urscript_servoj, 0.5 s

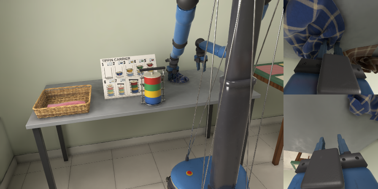R joints -19 15 82 -10 -95 -102, 524 -105 113, 9 -15 -98, 87 50 0, 44. L joints -12 36 29 -7 -51 -155, 642 112 16, 26 4 -96, -15 99 0, 26. Torso joints 806. Base. Camera -1115 692 715, 89 -16 -42, -19 -98 -4
servoj([-0.3284, 0.2626, 1.4341, -0.1740, -1.6627, -1.7825]) # right
rq_move(136) # right
servoj([-0.2180, 0.6324, 0.5008, -0.1202, -0.8868, -2.7119]) # left
rq_move(184) # left
set_torso([0.806])
set_base([0.000, 0.000, 0.0000])

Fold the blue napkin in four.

servoj([-0.3276, 0.2646, 1.4307, -0.1736, -1.6619, -1.7831]) # right
servoj([-0.2309, 0.6630, 0.4341, -0.1282, -0.8554, -2.6923]) # left
rq_move(219) # left
set_base([0.000, 0.000, -0.0001])
